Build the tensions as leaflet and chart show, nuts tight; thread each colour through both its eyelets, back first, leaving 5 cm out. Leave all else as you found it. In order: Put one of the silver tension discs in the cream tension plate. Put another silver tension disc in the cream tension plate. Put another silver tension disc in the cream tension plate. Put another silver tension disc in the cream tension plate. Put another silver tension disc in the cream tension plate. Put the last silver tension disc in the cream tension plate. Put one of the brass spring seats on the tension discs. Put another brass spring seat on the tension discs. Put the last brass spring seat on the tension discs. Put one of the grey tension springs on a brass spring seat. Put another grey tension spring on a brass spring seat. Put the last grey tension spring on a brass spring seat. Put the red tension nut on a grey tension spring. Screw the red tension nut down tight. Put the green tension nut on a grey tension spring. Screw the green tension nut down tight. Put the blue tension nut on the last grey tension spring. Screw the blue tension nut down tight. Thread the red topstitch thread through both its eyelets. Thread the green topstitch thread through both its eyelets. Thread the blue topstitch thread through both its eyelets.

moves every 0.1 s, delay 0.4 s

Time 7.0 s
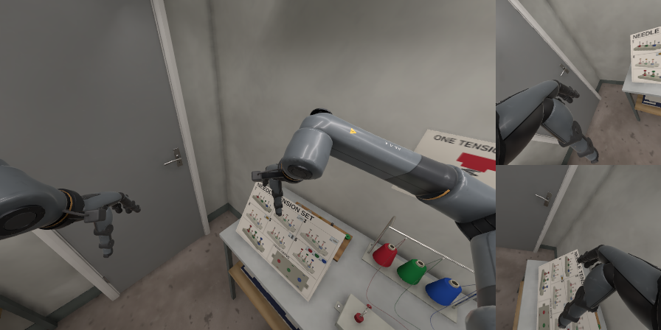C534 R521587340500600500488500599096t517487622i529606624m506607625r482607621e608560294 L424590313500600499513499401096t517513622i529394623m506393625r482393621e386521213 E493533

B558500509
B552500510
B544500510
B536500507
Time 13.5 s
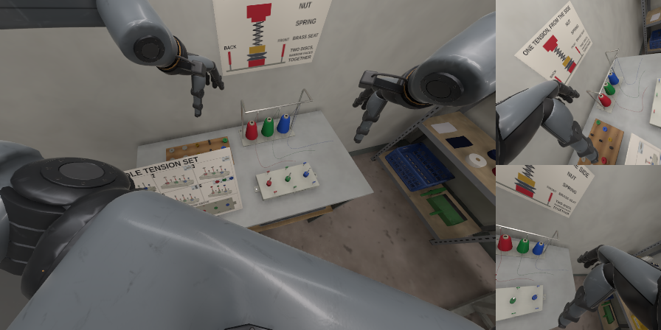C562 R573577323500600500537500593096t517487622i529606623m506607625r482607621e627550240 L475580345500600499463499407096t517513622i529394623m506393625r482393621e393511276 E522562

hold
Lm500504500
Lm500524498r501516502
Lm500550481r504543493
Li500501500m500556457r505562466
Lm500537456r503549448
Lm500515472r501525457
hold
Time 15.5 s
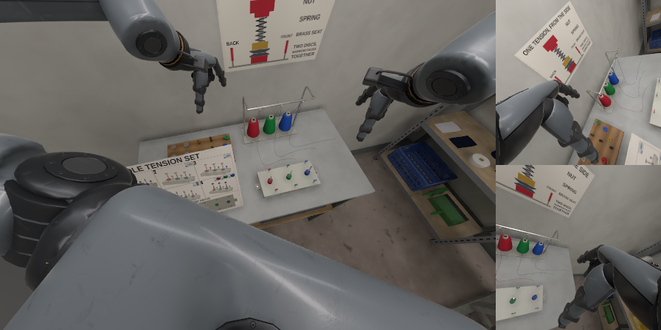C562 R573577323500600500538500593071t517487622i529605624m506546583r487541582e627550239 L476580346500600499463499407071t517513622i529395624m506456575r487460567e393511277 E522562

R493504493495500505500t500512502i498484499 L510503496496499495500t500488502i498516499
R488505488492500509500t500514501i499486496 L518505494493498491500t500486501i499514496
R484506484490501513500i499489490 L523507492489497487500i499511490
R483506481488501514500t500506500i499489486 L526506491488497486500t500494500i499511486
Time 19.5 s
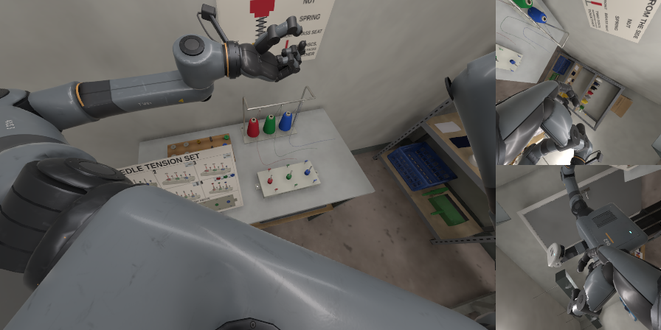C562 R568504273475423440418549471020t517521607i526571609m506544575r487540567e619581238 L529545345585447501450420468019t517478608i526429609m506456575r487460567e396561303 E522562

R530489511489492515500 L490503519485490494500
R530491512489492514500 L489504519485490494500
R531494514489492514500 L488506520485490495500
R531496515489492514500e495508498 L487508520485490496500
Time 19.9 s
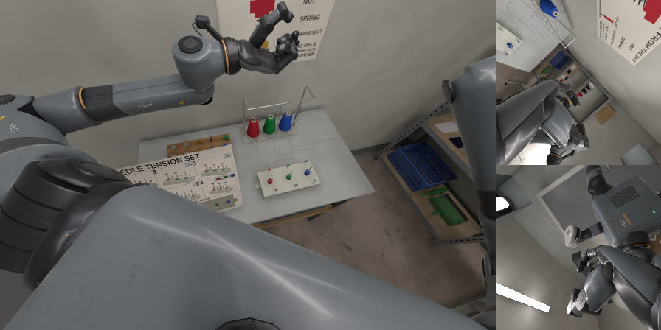C562 R582497277499412453414525456020t517521607i526571609m506544575r487540567e617585238 L526544354577442525445419479019t517478608i526429609m506456575r487460567e395562302 E522562

R531498515490492514500e495508499 L486510519485489496500
R530500516490492514500e494509499 L485513517485489496500
R528502517490492514500e493509499 L485514516485489497500
R519502512493494510500 L489509512490492498500
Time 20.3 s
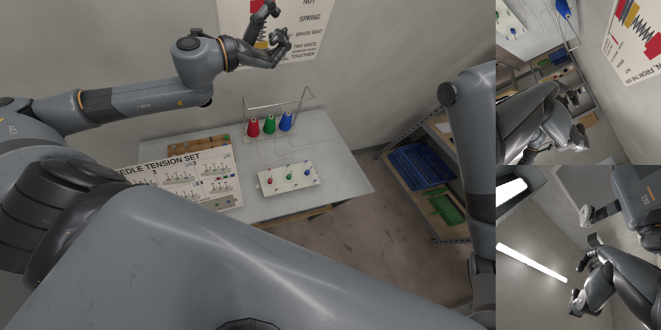C562 R596493284523408469417499444020t517521607i526571609m506544575r487540567e615589237 L520546364567444549441420489019t517478608i526429609m506456575r487460567e395561301 E522562

hold
hold
hold
R500500499
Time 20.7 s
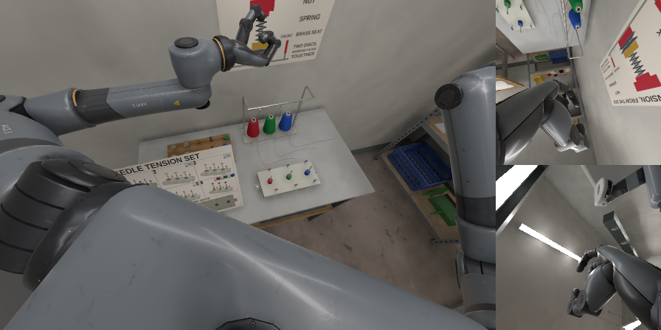C562 R610494291543411486427475437020t517521607i526571609m506544575r487540567e612592237 L513552372555454570438421497019t517478608i526429609m506456575r487460567e394560301 E522562

hold
hold
R500500499
hold
hold
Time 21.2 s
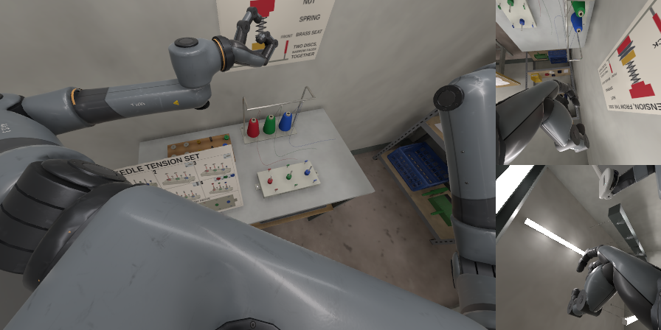C562 R611494292545412487428473436020t517521607i526571609m506544575r487540567e612592237 L513552373554455571438421497019t517478608i526429609m506456575r487460567e394560301 E522562

R512503508496496506500 L493508506493496500500
R523506517492492511500 L485516513487491499500e499493499
R526510521490490513500 L481520515485489499500
R525512522490490514500 L480521514485488499500
R524513522490490514500e493509498 L479522512485488500500
R522515522490490513500e494507497 L479523510485488501500
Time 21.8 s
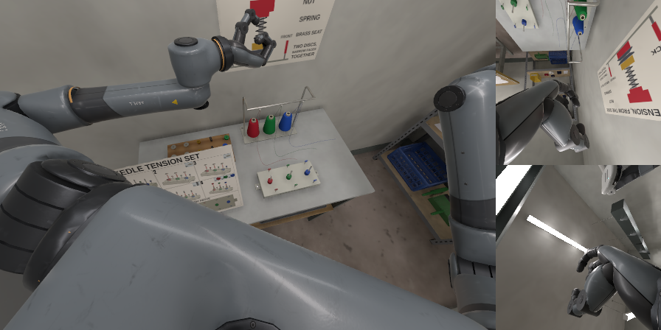C562 R616495295552415495434464434020t517521607i526571609m506544575r487540567e611594237 L510556376549462578438422500020t517478608i526429609m506456575r487460567e393558300 E522562

R520517523490490513500e492509498 L478524509485488501500
R518519523490489513500e491509499 L477524508486488501500
R515520524491489513500e492509498 L476526507485488502500
R512521524491488513500 L475526506485488503500
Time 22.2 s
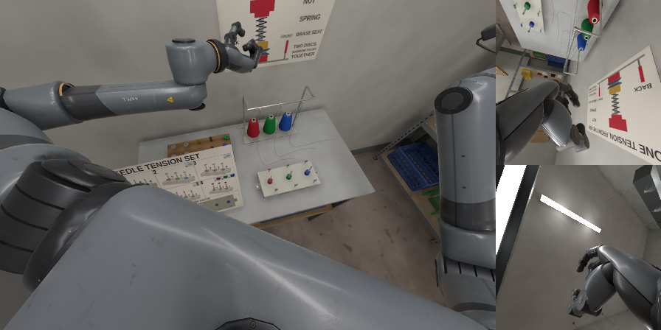C562 R627501306567428516454442433020t517521607i526571609m506544575r487540567e608597237 L500566382534481592437423507020t517478608i526429609m506456575r487460567e392553299 E522562

R510522524491488512500 L474526504486488503500
R508523524491488512500 L473527502486488503500
R506524524491487512500 L472526500485488503500
R503525524492487512500 L472525499485489503500
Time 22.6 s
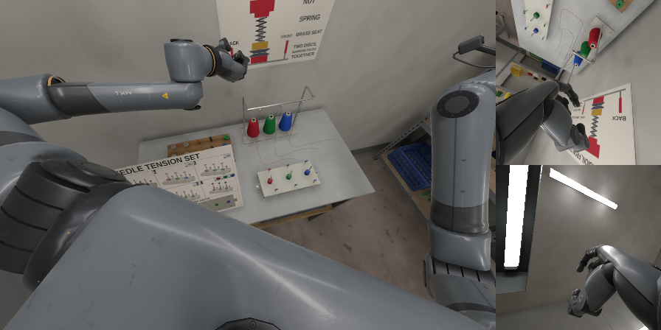C562 R634511317575445536478427436020t517521607i526571609m506544575r487540567e604601237 L489578385517502599437423513020t517478608i526429609m506456575r487460567e391547298 E522562

R500526524492487511500 L472526497485489503500
R498526524492486511500e496504496 L471526496485488503500
R496525523492486511500 L471525495485488503500
R493525523493486510500 L472524494485488502500
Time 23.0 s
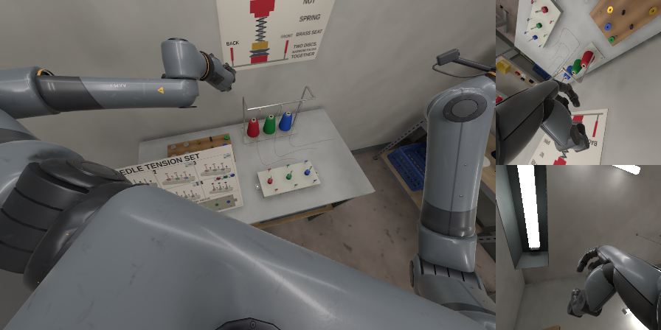C562 R637522328575464556503417444020t517521607i526571609m506544575r487540567e600604236 L476590385499524597438424518020t517478608i526429609m506456575r487460567e391542297 E522562

R490526523493485510500 L471524493485488502500
R488525522494485510500 L471523492486489501500
R485524521494485510500 L472523491486488500500
R482524521494484509500 L472522491485488500500
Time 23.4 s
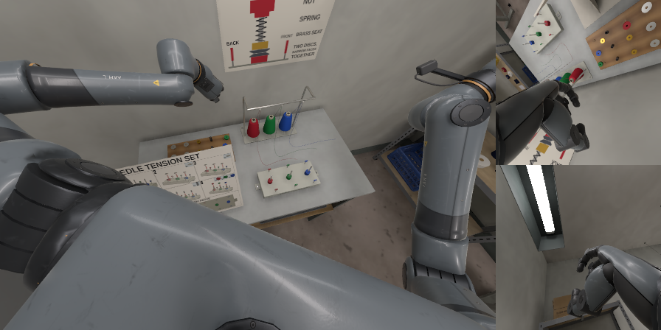C562 R635534340565483574527414456020t517521607i526571609m506544575r487540567e598606235 L463602382481544588437426524020t517478608i526429609m506456575r487460567e391540296 E522562

R480523519495484509500 L474521490485488499500
R479523518495484509500 L475521490486487497500
R477521518496483508500 L476521491487487496500
R475519516497483508500 L478520491487487495500
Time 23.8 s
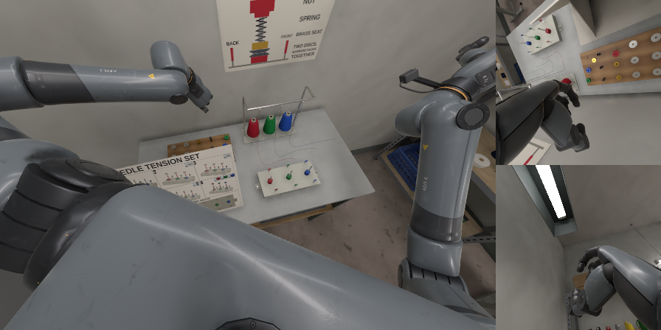C562 R628545350548498588548417472020t517521607i526571609m506544575r487540567e597608234 L450613378467562572433431528020t517478608i526429609m506456575r487460567e391538295 E522562

R473519515497482508500 L479519492488487494500
R472518513498482507500 L481519493489487493500
R472516511499482506500 L483518494490487492500
R470516510499482506500 L485518495491486492500
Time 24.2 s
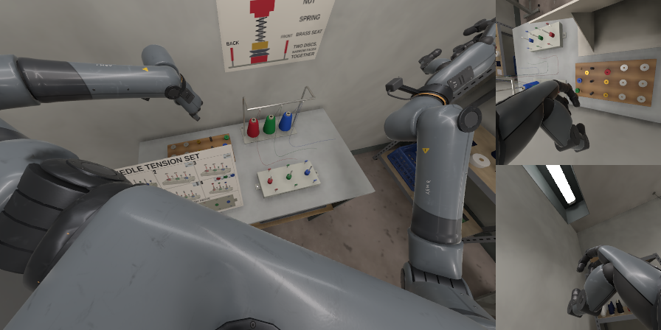C562 R617555358524508597563423491020t517521607i526571609m506544575r487540567e598607232 L439622373459576550424441527020t517478608i526429609m506456575r487460567e390538295 E522562

R469515508500482505500 L485518496493485491500
R469514507501482505500 L486517498494485491500
R469514504502481504500 L486517500494485490500
R469514502502482503500e504498496 L487517500495485490500
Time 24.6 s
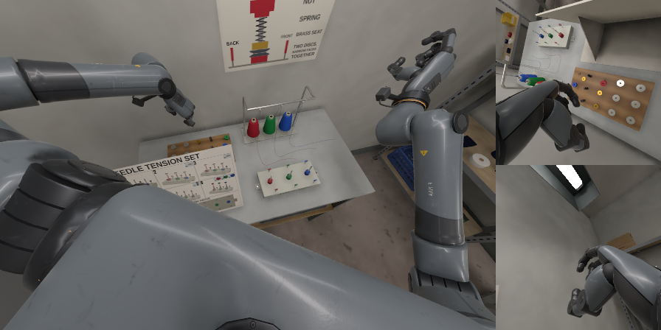C562 R604562364497511599570429510020t517521607i526571609m506544575r487540567e600606230 L432631370460587530413454519020t517478608i526429609m506456575r487460567e390539294 E522562

R470516500503482502500e502499496 L488517501497485490500
R470517497504482502500 L488517502497485491500
R470521494504482501500 L487518503498484491500
R470524491505482500500 L486518503499484491500
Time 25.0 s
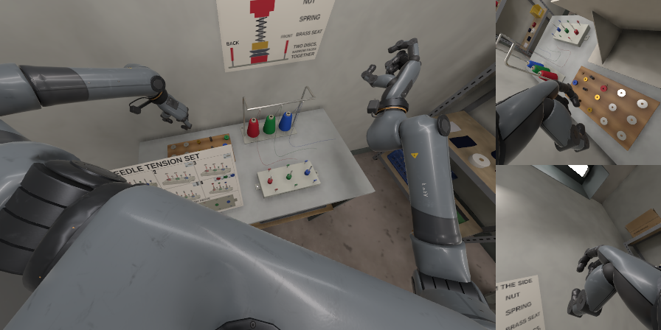C562 R589569366469508595569433528020t517521607i526571609m506544575r487540567e601605229 L426639369469594514405468501020t517478608i526429609m506456575r487460567e389542294 E522562

R470528488505482500500 L485518504499484491500
R471533485505482500500e462519495 L484519504499483492500
R474534483505484500500 L484519504500483493500
R479532483504487500500 L483520503501483493500
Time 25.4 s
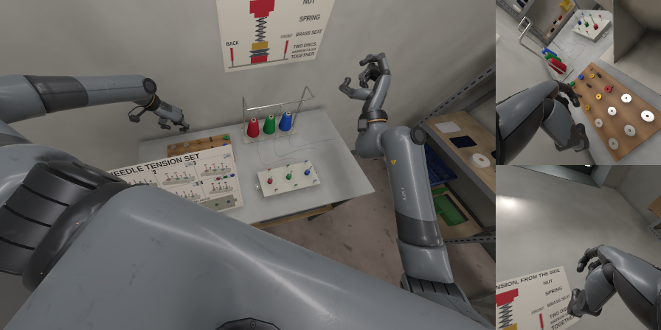C562 R575577363445501584561432541020t517521607i526571609m506544575r487540567e592611227 L421647369480598504404481478020t517478608i526429609m506456575r487460567e389546294 E522562

R486523486503491500500 L482520502501483493500
R492513491502495500500 L480521501501483494500
R496506496 L479522501500482495500
L480523500500483496500
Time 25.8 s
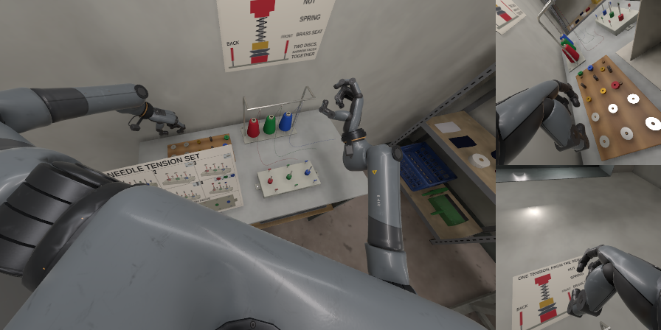C562 R563592355427496569550429550020t517521607i526571609m506544575r487540567e578618225 L414655371491600500411492454020t517478608i526429609m506456575r487460567e388552292 E522562

L488522500501490498500
L497520499501497499500
R501500500 L501512500
hold
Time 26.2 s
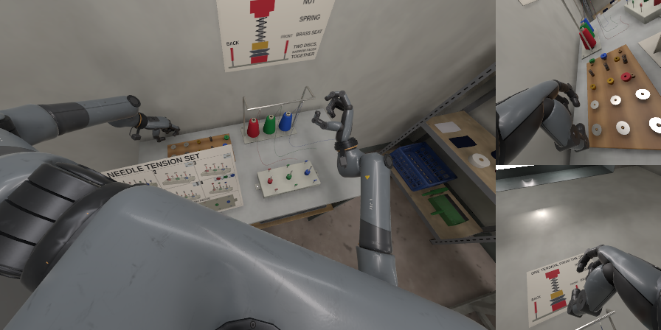C562 R560595353424495565548428550020t517521607i526571609m506544575r487540567e575619224 L406665371499600499426499433020t517478608i526429609m506456575r487460567e388560290 E522562

L500500500
hold
L500501500
L500509500
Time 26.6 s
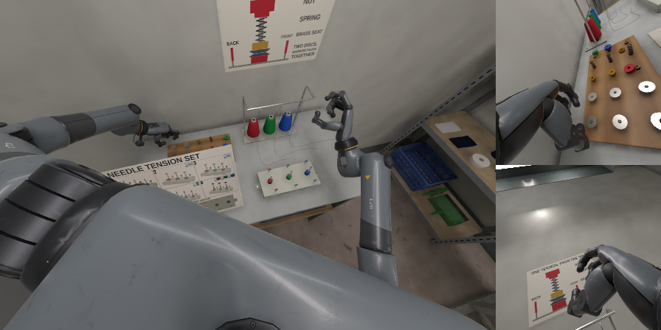C562 R560595353424495565548428551020t517521607i526571609m506544575r487540567e575619224 L405671371500600500428500431020t517478608i526429609m506456575r487460567e389565290 E522562

L500517499500499501500
L501520499e506512505
L501518500
L500515500
L500511499
